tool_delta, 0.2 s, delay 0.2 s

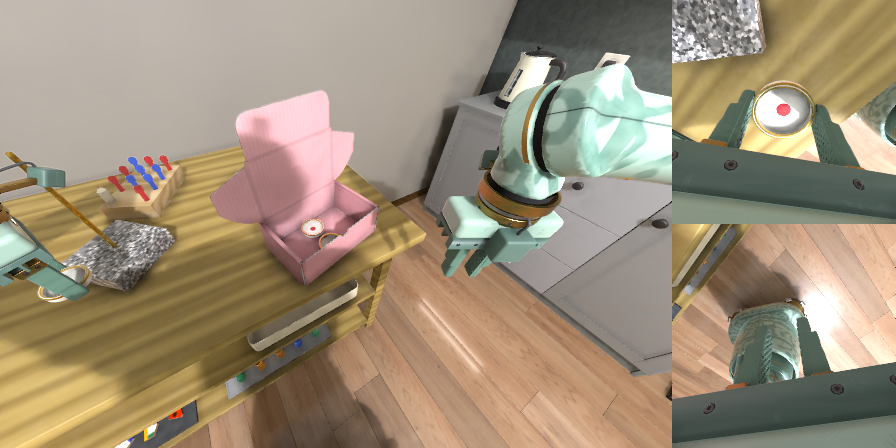R 188 289 188, -1 100 0, 100 1 1, 26. L -410 303 174, -1 100 2, 85 2 -53, 57. Base. Head 0 46. Camera 429, 0 72 69, 100 0 0

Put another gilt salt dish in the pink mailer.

R500500500 L558583500499501507495 B500500500 E499500
